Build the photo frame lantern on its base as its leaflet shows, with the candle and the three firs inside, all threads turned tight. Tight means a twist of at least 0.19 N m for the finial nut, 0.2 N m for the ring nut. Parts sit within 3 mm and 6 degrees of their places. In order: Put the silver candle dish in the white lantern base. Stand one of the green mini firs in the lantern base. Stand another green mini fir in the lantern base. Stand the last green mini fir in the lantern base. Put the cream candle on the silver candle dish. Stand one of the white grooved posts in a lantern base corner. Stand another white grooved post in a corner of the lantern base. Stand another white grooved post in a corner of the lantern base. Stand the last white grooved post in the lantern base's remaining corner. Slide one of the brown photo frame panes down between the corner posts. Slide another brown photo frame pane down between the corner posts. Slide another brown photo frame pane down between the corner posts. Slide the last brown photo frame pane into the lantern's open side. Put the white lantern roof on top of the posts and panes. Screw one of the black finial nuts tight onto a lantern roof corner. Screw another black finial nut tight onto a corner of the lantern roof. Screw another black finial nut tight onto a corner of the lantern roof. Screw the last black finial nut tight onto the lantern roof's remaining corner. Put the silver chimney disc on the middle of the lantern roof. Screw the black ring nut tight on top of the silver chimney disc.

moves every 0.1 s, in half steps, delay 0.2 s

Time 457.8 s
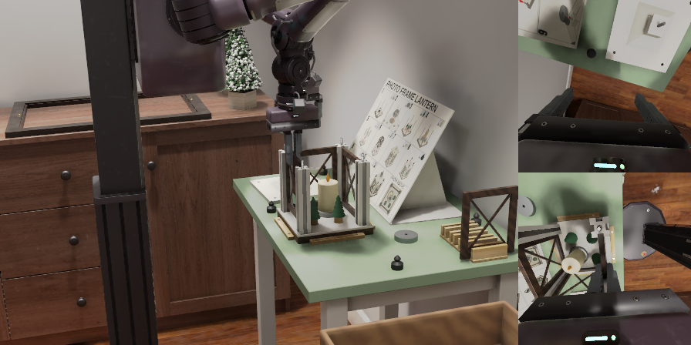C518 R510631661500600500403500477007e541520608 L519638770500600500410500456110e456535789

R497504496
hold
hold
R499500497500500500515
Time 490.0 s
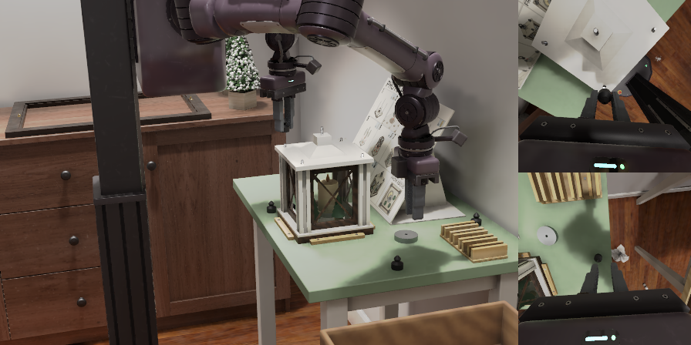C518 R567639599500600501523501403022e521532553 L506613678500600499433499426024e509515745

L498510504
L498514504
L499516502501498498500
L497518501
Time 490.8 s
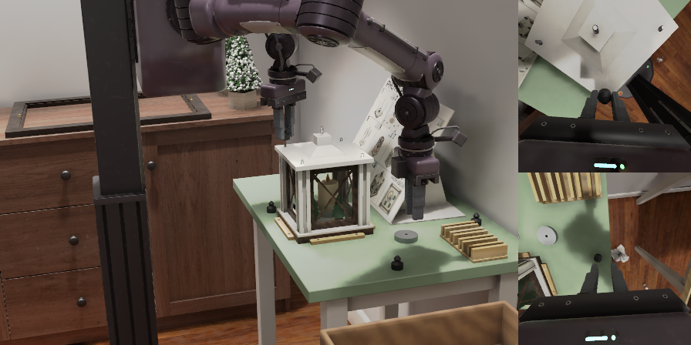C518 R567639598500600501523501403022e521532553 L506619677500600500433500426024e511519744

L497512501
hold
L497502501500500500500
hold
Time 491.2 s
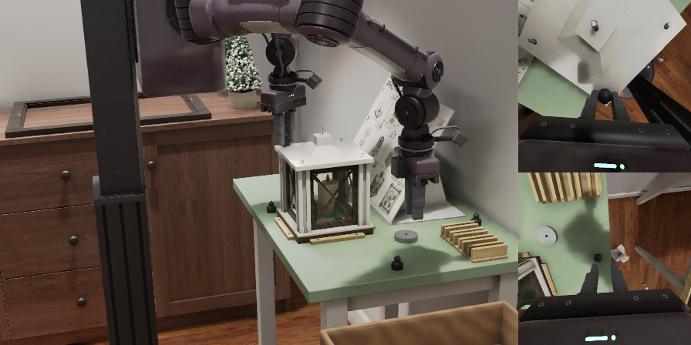C518 R567639599500600501523501403022e521532553 L506622678500600500433500426024e511521743

hold
L497502501500516500500
L497502501500538500500e500490496
L497502501500566500500
L497502501500588500500
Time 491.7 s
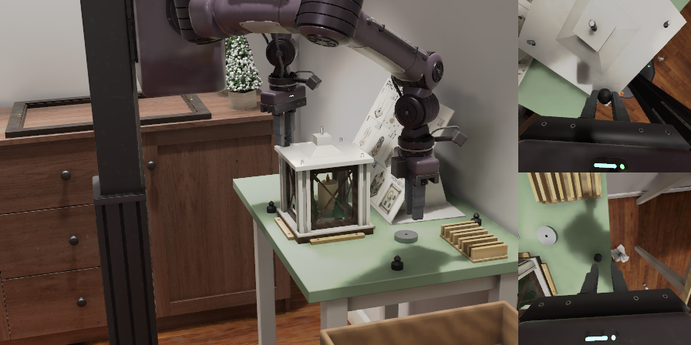C518 R567639599500600501523501403022e521532553 L506622678500600500427500432024e511520743

L497502501500600500500e498478490
L497502501500602500500
L497502501500602500500
L497502501500602500500e497476485
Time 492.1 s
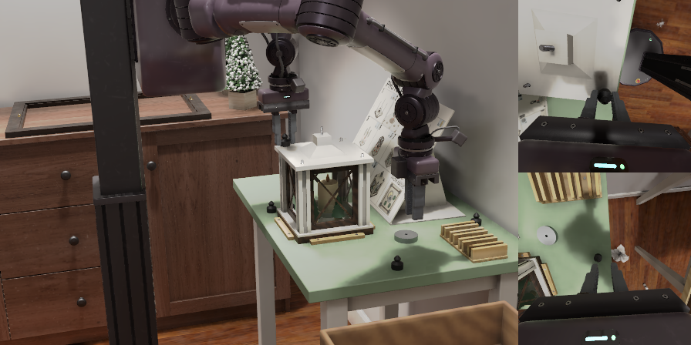C518 R567639599500600501523501403022e521532553 L506622678500600500400500492024e511515741

L497502501500602500500
L497502501500602500500
L497502501500602500500e497478485
L497502501500602500500
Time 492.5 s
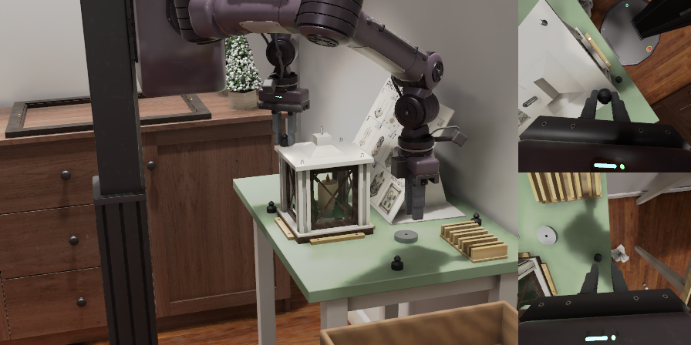C518 R567639598500600501523501403022e521532553 L506622678500600500423500564024e510510738

L497502501500604500500
L497502501500604500500e495476479
L497502501500602500500
L496502503500602500500
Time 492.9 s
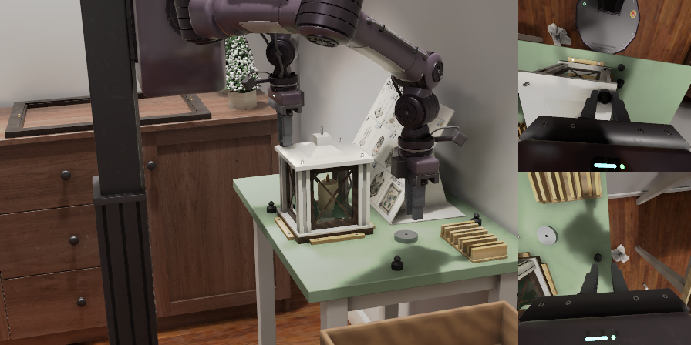C518 R567639598500600501523501403022e521532553 L506622678500600500491500600024e509505735

L496502503500602500500e493476478
L496502503501602498500
L496500503501602498500
L496500503500602500500
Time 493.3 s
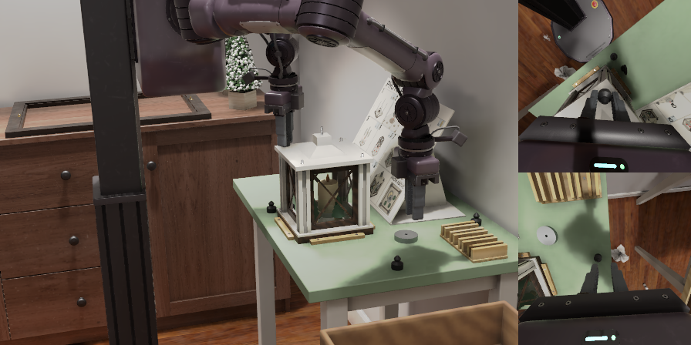C518 R567639598500600501523501403022e521532553 L506622678500600500563500578024e507499730

L496500503500602500500e491478475
L496500503500602500500
L496500503500602500500
L496500503500600500500e488480471
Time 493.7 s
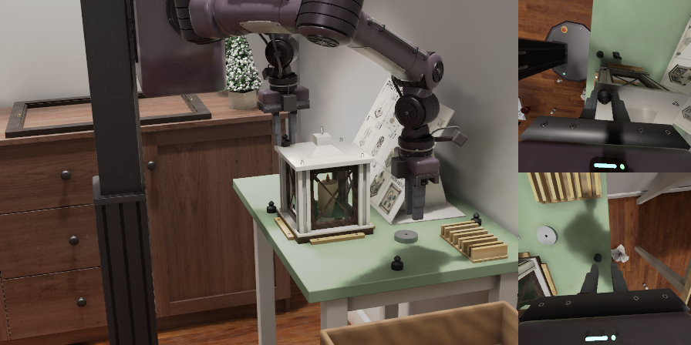C518 R567639598500600501523501403022e521532553 L506622677500600500599500511024e505494726

L497500501500600500500
L499500502501602498500
L499500502500602500500
L499500502500600500500
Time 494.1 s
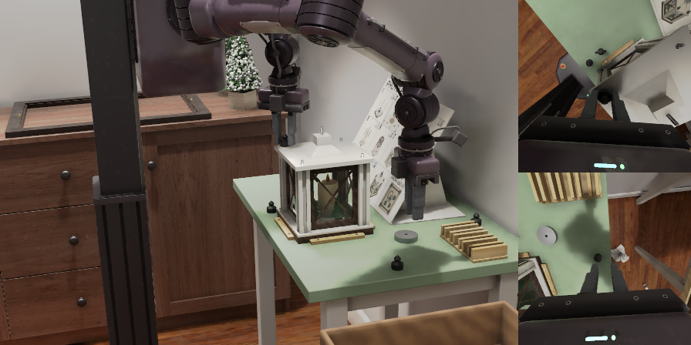C518 R567639598500600501523501403022e521532553 L506622677500600500578500438024e502490720

L499500502500600500500e485482467
L499500502500594500500
L499500502501558498500
L499500502501520498500
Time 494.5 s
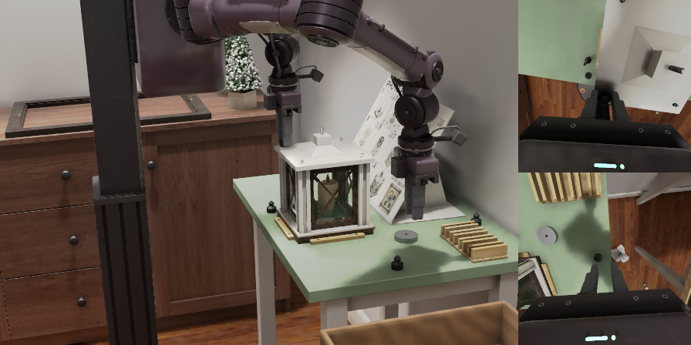C518 R567639599500600501523501403022e521532553 L506622678499600500513500401024e499486714

hold
hold
L499500502500500500510
L499500502500500500507
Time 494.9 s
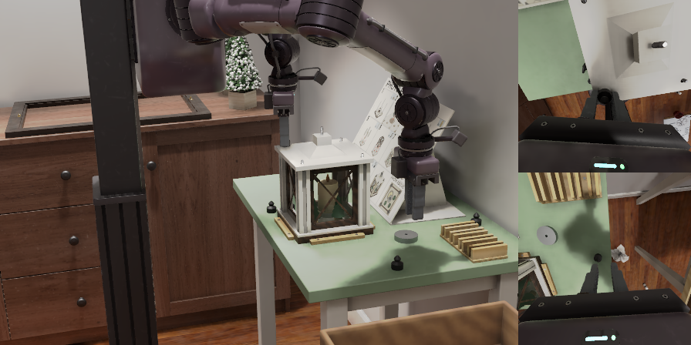C518 R567639599500600501523501403022e521532553 L506622678500600500496500400024e499485713

hold
hold
L495500502500498500500
L495498502498484499500
L496498500498464499500
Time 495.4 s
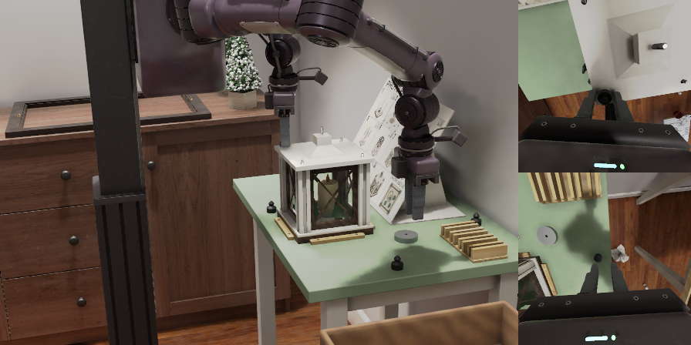C518 R567639598500600501523501403022e521532553 L506622678500600500496500400031e499486713

L497498501500434500500
L499498502500408500500
L499500502500396500500e515518524
L496500503500394500500
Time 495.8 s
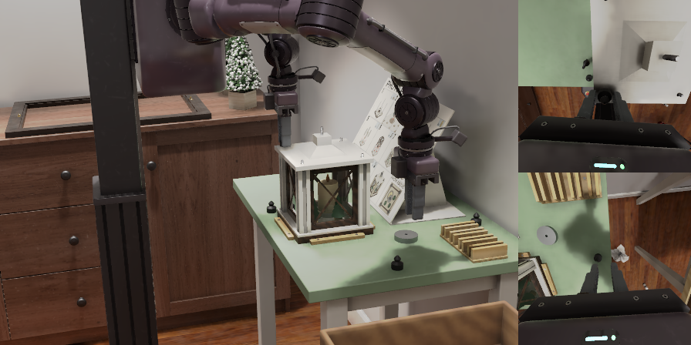C518 R567639598500600501523501403022e521532553 L506622678500600500534500406031e501488718

L497498501500394500500
L497498501500394500500
L497500501500394500500
L497500501500394500500e512522520
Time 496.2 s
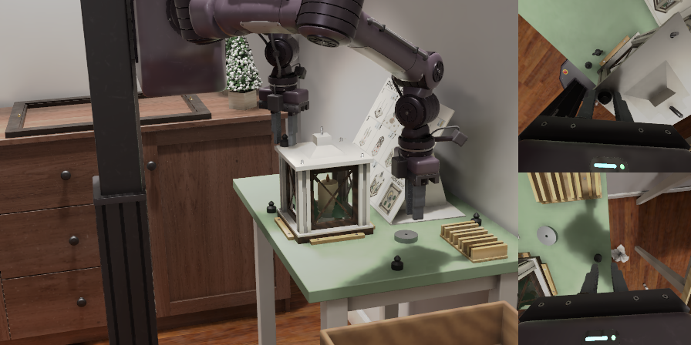C518 R567639598500600501523501403022e521532553 L506622678500600500592500460031e504493724

L496500503500394500500
L497498501501394498500
L497500501500396500500
L497500501500396500500e509522518
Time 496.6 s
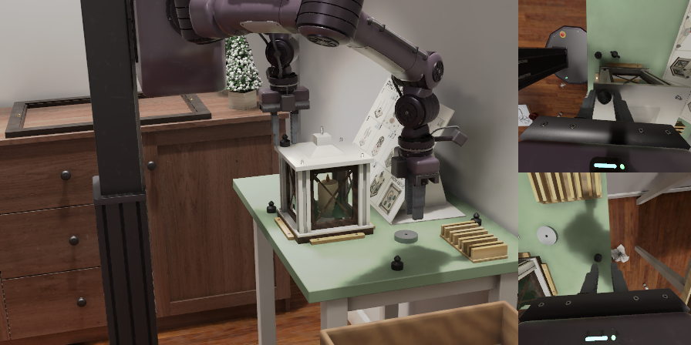C518 R567639598500600501523501403022e521532553 L506622678500600500592500540031e507498729

L498500504500394500500
L497498501500394500500
L497498501500394500500e508524515
L497500501501394498500
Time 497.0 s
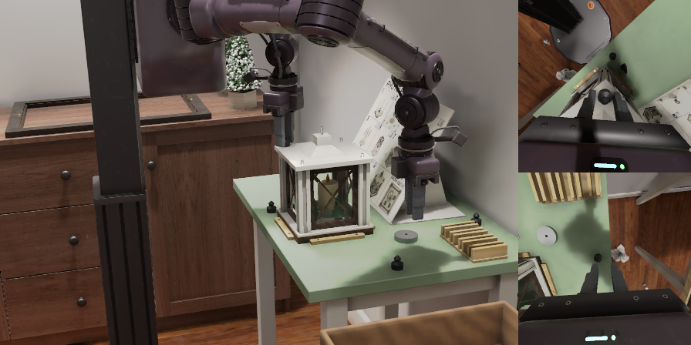C518 R567639598500600501523501403022e521532553 L506622678500600500534500594031e508503734

L497500501500394500500
L497500501500394500500e505524516
L498500504500394500500
L497498501500394500500
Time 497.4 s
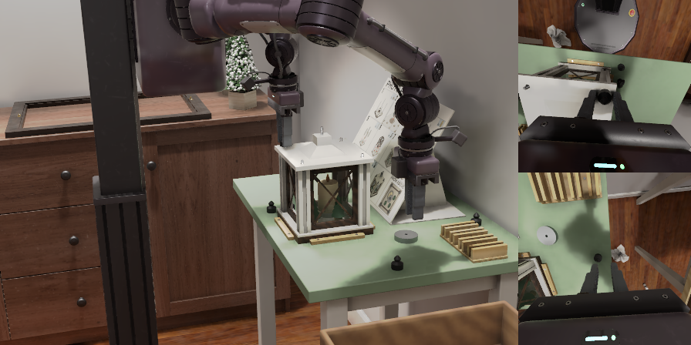C518 R567639598500600501523501403022e521532553 L506622677500600500455500589031e510509737

L497498501500394500500e505524512
L497500501500394500500
L496500503500394500500
L497500501500396500500e503524508
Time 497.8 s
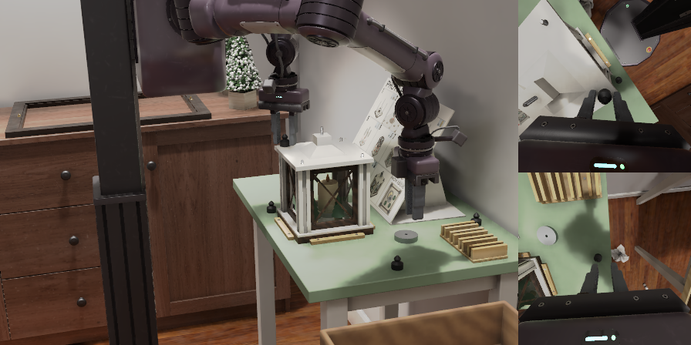C518 R567639599500600501523501403022e521532553 L506622678500600500404500528031e511514741

L497500501500396500500
L497498501500394500500e502520510
L496498503500394500500
L497500501500402500500
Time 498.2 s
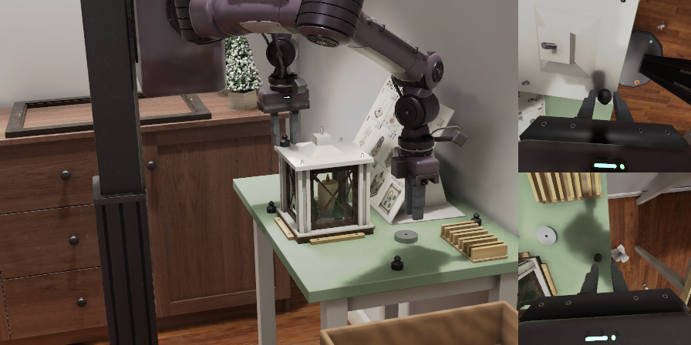C518 R567639598500600501523501403022e521532553 L506622677500600500413500450031e511519743

L499500502500440500500
L499498502500478500500
hold
L496500500500502500482
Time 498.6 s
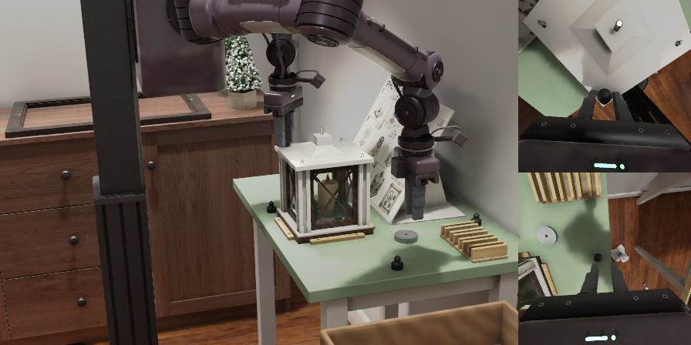C518 R567639599500600501523501403022e521532553 L506622678500600500455500411031e511523744

hold
hold
hold
hold
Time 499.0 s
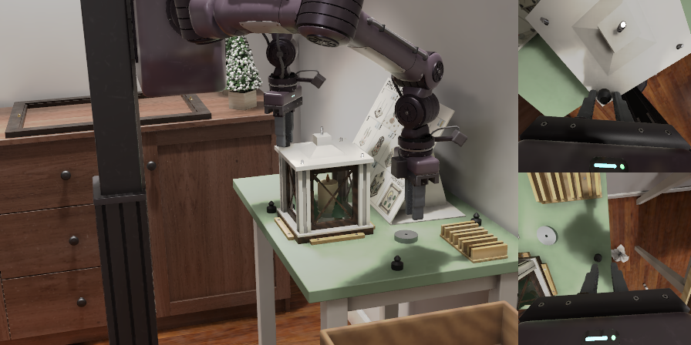C518 R567639598500600501523501403022e521532553 L506622677500600500455500411028e511523744

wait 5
L496500503
hold
hold
L496500503500516500500e499490497
L496500503500536500500
L496500503500566500500
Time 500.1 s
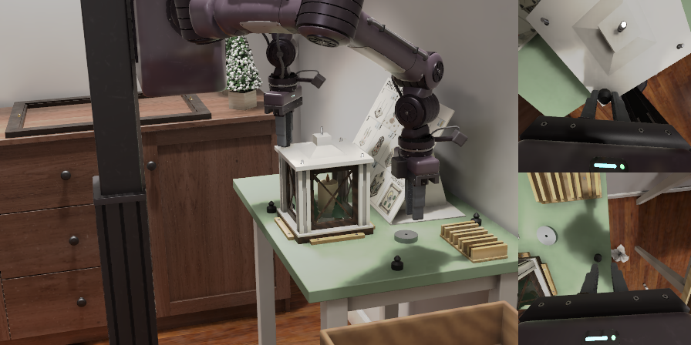C518 R567639598500600501523501403022e521532553 L506622678500600500453500412023e511522744

L496500503500594500500
L496500503500604500500e498476490
L496500503500606500500
L496500503500608500500
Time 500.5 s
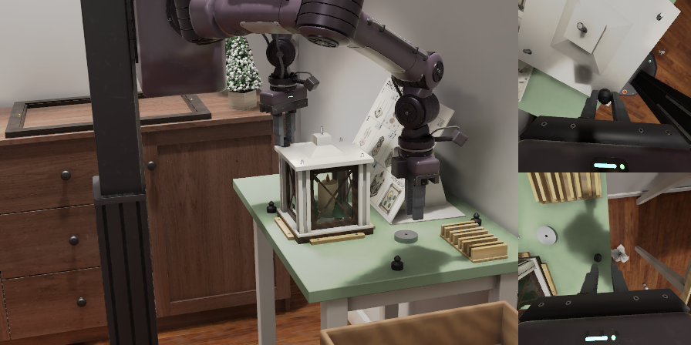C518 R567639598500600501523501403022e521532553 L506622678500600500413500451023e511518742

L496500503500608500500e498476487
L496500503500606500500
L496500503500606500500
L496500503500606500500e496474482
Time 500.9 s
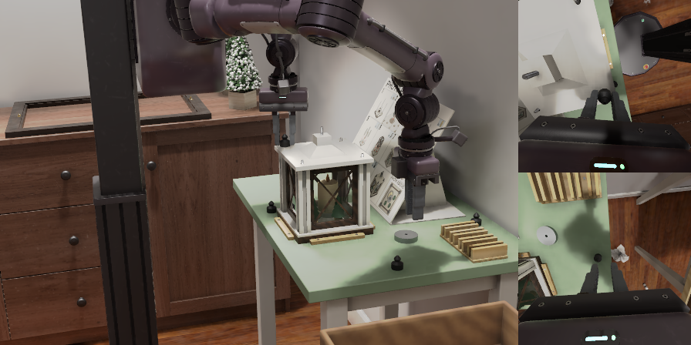C518 R567639598500600501523501403022e521532553 L506622678500600500405500530023e510513740

L496498503500606500500
L496498503500608500500
L496498503500608500500e494476481
L496498503500606500500
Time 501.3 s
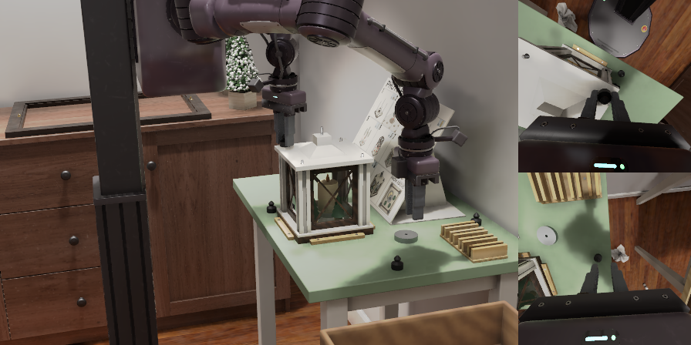C518 R567639598500600501523501403022e521532553 L506622678500600500457500590023e509508737

L496498503500606500500
L496498503500606500500e492474480
L496498503500606500500
L496498503500608500500
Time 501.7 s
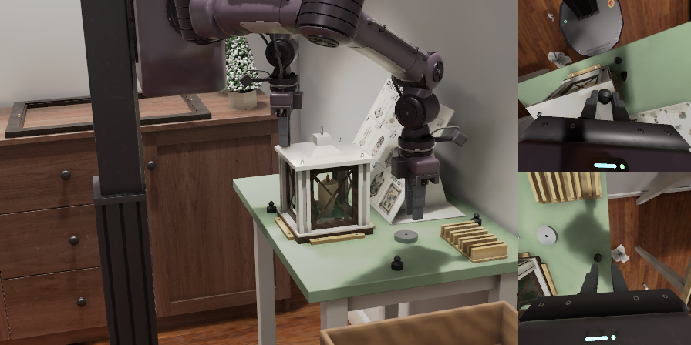C518 R567639598500600501523501403022e521532553 L506622678500600500537500593023e508502732

L496498503500608500500e490476477
L496498503500606500500
L496498503500606500500
L496498503500606500500e490476472
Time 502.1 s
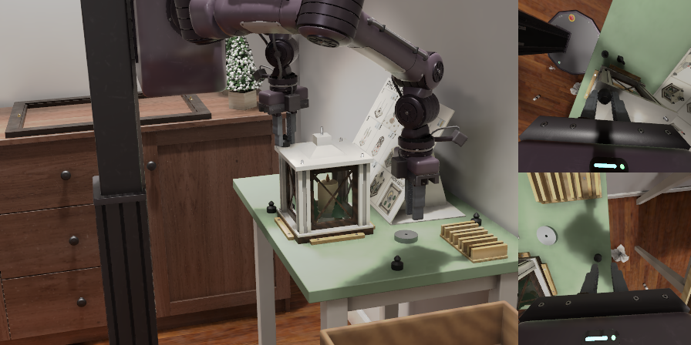C518 R567639598500600501523501403022e521532553 L506622678500600500593500536023e506496728

L496498503500606500500
L496498503500608500500
L496498503500608500500
L496498503500606500500e485478469
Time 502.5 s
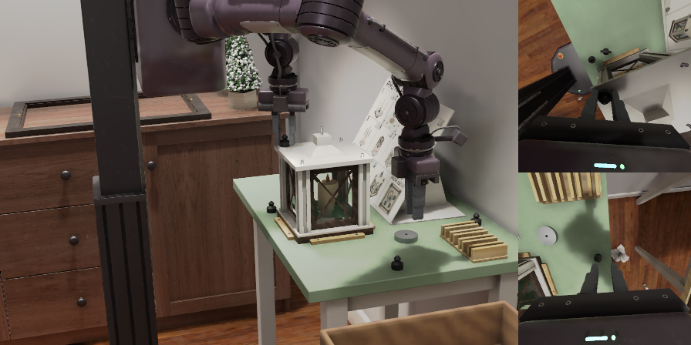C518 R567639598500600501523501403022e521532553 L506622678500600500590500457023e504491722

L496498503500606500500
L496498503500608500500
L496498503500600500500
L496498503500560500500
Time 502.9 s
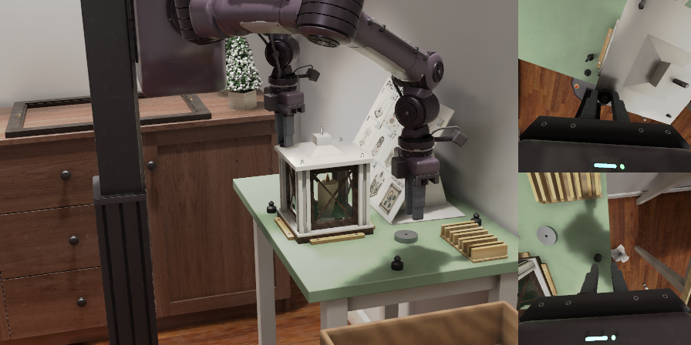C518 R567639598500600501523501403022e521532553 L506622678500600500530500405023e500487715

L496498503500520500500
hold
hold
L496498503500500500510
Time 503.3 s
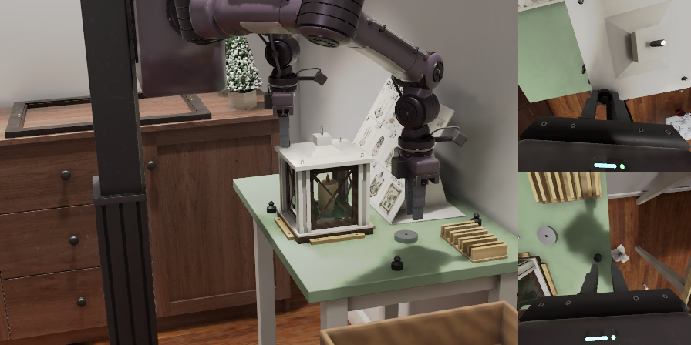C518 R567639598500600501523501403022e521532553 L506622678500600500492500400023e499486713

L496498503500500500508
hold
hold
L498498499498496499500
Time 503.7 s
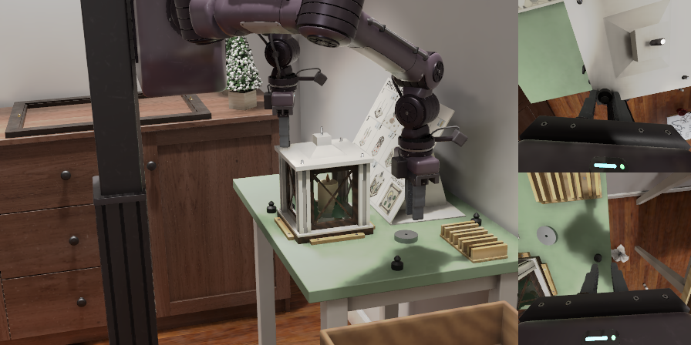C518 R567639599500600501523501403022e521532553 L506622678499600500492500400033e499486713

L498500499498482499500
L497500501500464500500
L499500502500434500500e510510512
L497500501500406500500
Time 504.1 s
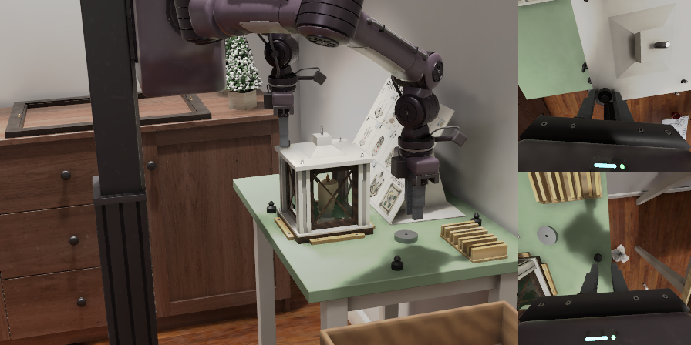C518 R567639598500600501523501403022e521532553 L506622678500600500506500400031e500487715

L497500501500396500500
L497498501500394500500
L497498501501392498500
L497500501501394498500e513522523
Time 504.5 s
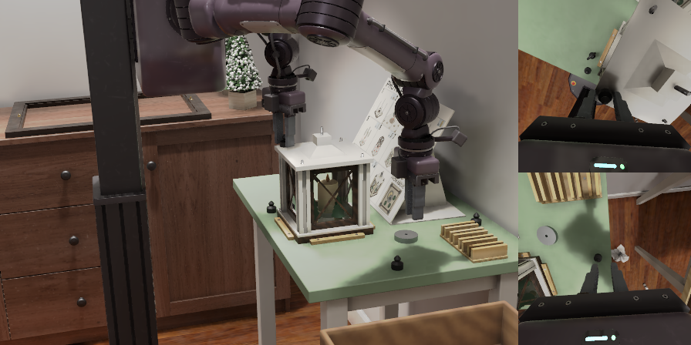C518 R567639599500600501523501403022e521532553 L506622678500600500574500432031e503490721

L497500501500394500500
L497500501500394500500e512522524
L496500503500394500500
L498498504500394500500
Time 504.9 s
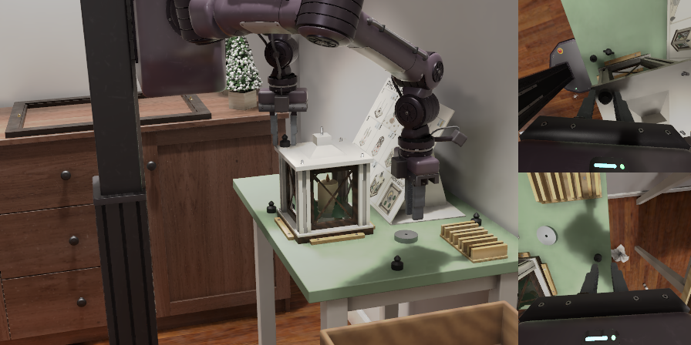C518 R567639598500600501523501403022e521532553 L506622678500600500600500508031e506496726

L499498502500392500500e509522521
L497500501501392498500
L497500501501394498500
L497498501500394500500e508526520
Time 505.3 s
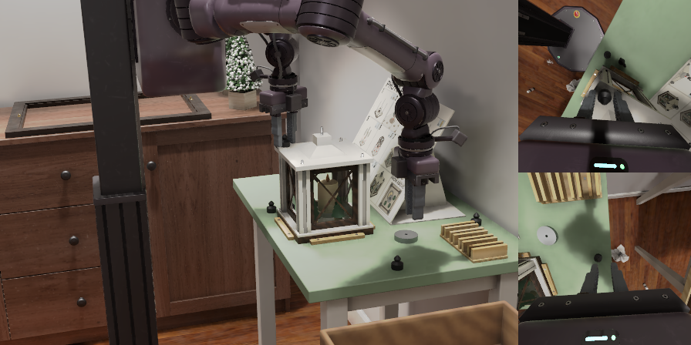C518 R567639599500600501523501403022e521532553 L506622678500600500562500578031e508501731

L497498501500394500500
L497500501500394500500
L497500501500394500500e505524516
L497500501500394500500
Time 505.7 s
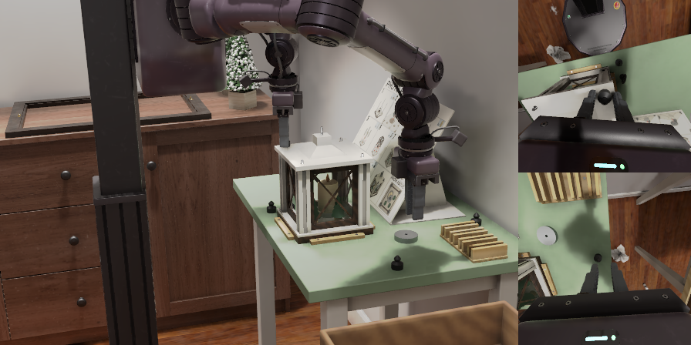C518 R567639598500600501523501403022e521532553 L506622678500600500485500599031e509507736

L496500503501394498500
L497498501501394498500e505522512
L497498501500394500500
L497500501500392500500
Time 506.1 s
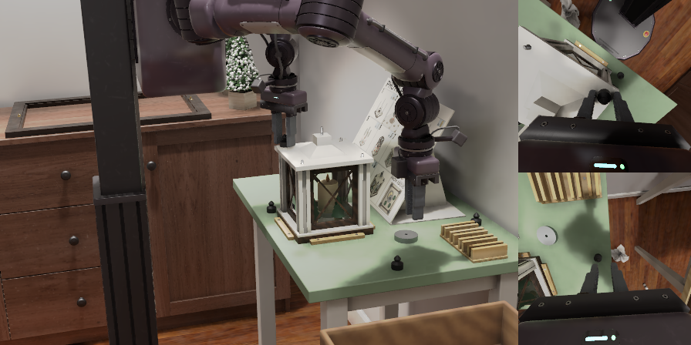C518 R567639598500600501523501403022e521532553 L506622678500600500418500557031e510512739

L496500503500392500500e503524515
L496500503500394500500
L497500501500394500500e503522508
L497498501500394500500
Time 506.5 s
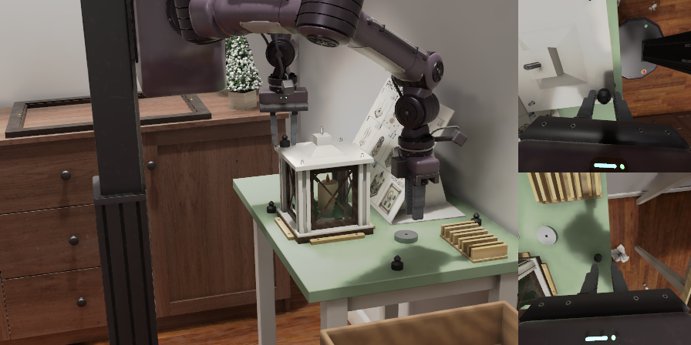C518 R567639599500600501523501403022e521532553 L506622678500600500402500478031e511518742

L497498501500394500500
L497500501500400500500e501518507
L499500502500438500500
hold
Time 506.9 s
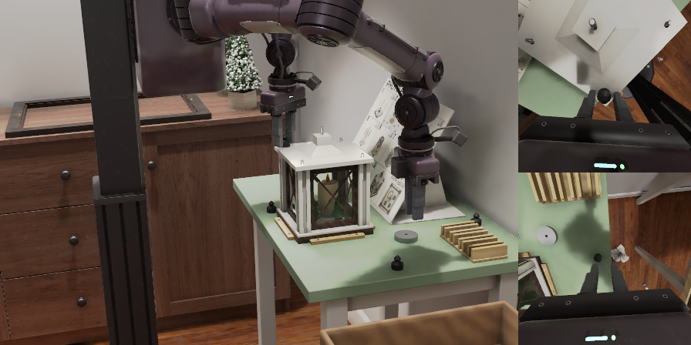C518 R567639598500600501523501403022e521532553 L506622678500600500448500415031e511522744

hold
L496500503500500500482
hold
hold
L497498501
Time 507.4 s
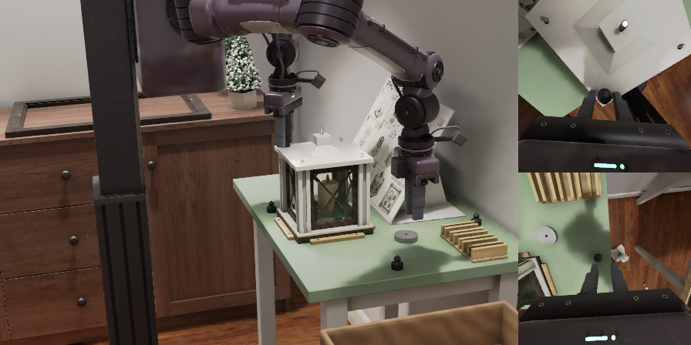C518 R567639598500600501523501403022e521532553 L506622678500600500456500410031e511523744

hold
hold
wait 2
L497498501500516500500
L497498501500538500500
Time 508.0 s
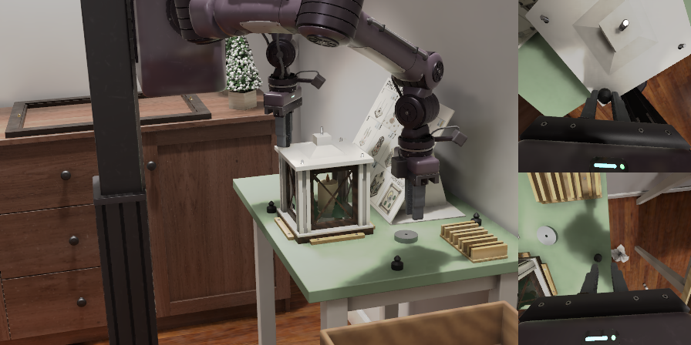C518 R567639599500600501523501403022e521532553 L506622678500600500456500410024e511523744

L497498501500568500500
L497498501500594500500e499478493
L497498501498604499500
L497498501498606499500
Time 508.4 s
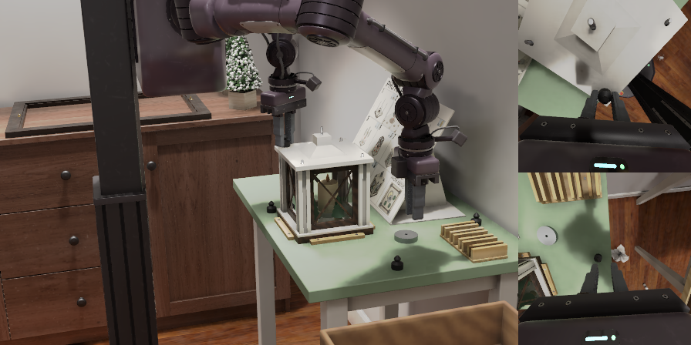C518 R567639599500600501523501403022e521532553 L506622678500600500418500442024e511520743

L496498500500606500500e498474487
L496498500500606500500
L496498500500608500500
L496498500500608500500e497474485
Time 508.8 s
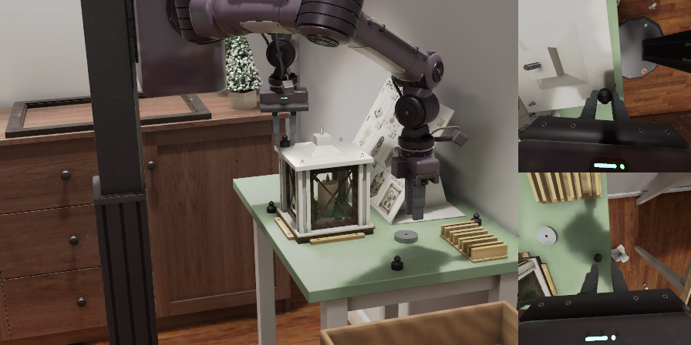C518 R567639599500600501523501403022e521533553 L506623678500600500402500520024e511515740

L496498500500608500500
L493498501500606500500
L493498501500606500500e494474486
L495498502500608500500
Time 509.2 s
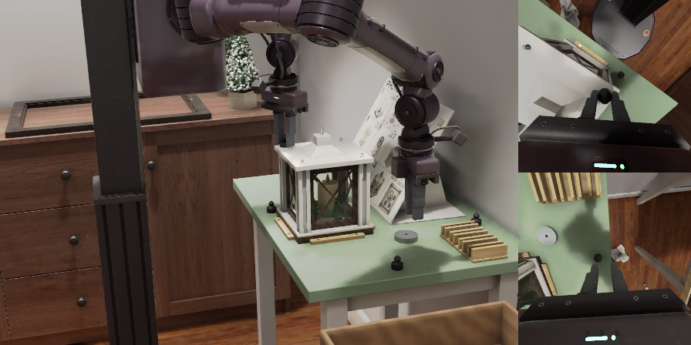C518 R567639598500600501523501403022e521532553 L506623678500600500448500585024e510510737

L495498502500608500500
L495498502500606500500e494474481
L494498503500606500500
L494498503500608500500
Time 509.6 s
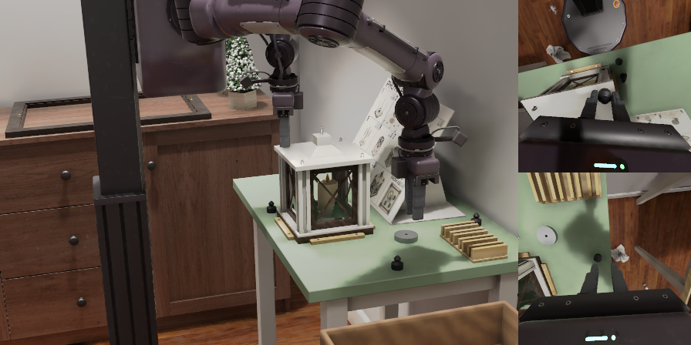C518 R567639598500600501523501403022e521532553 L506623677500600500527500596024e509504733

L494498503500608500500e491474479
L494498503502606501500
L495498504502606501500
L495498504500606500500
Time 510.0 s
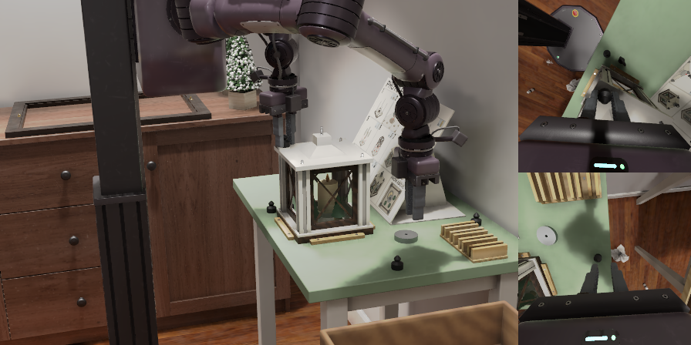C518 R567639598500600501523501403022e521532553 L506623677500600500589500546024e507498728

L495496504500606500500e486474475
L495496504500606500500
L497496505500606500500
L497496505501606498500
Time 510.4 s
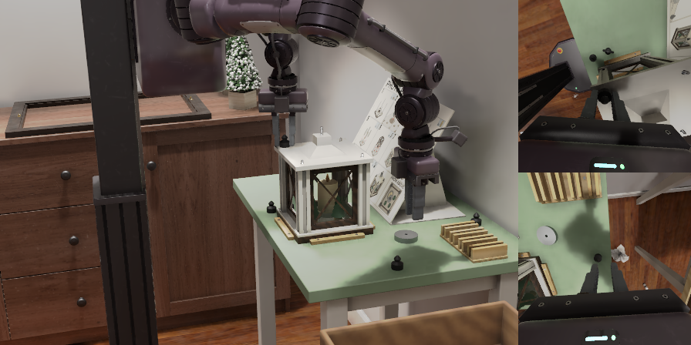C518 R567639598500600501523501403022e521532553 L506623677500600499594500466024e504493723

L498496504501608498500e484476467
L498496504501608498500
L498496504501606498500
L498496504500598500500
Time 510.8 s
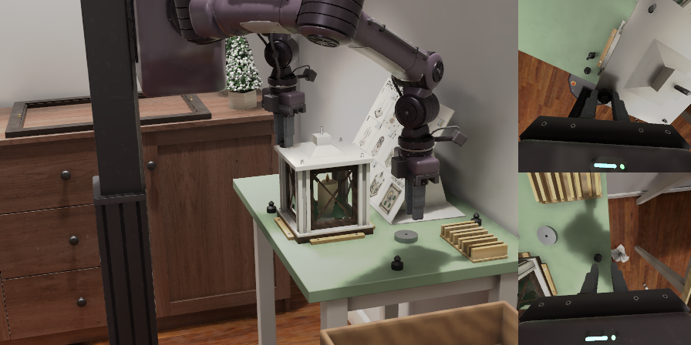C518 R567639598500600501523501403022e521532553 L506623678500600499539500408024e501488717

L499496502500562500500
hold
hold
L499496502501500498500
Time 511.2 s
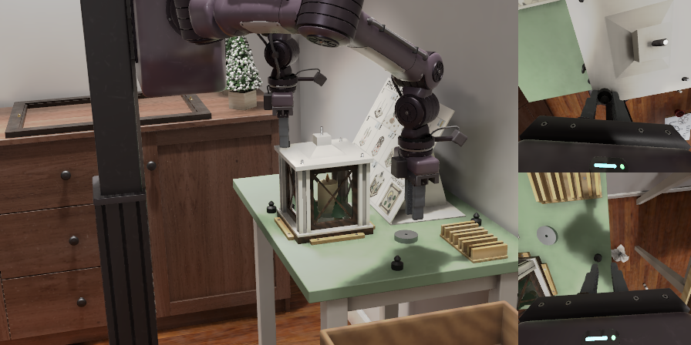C518 R567639599500600501523501403022e521532553 L506623678500600500493500400024e500486714

hold
L499496502500500500510
L499496502500500500507
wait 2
L495500502500498500500
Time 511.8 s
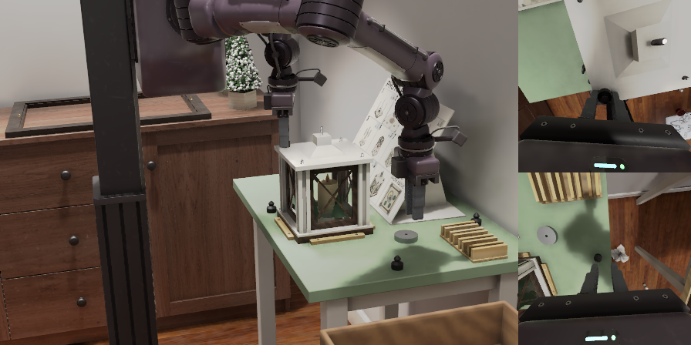C518 R567639599500600501523501403022e521532553 L506623678500600500493500400031e500486714

L495500502500484500500
L495500502500464500500
L496500503500434500500e510512512
L497500501500408500500
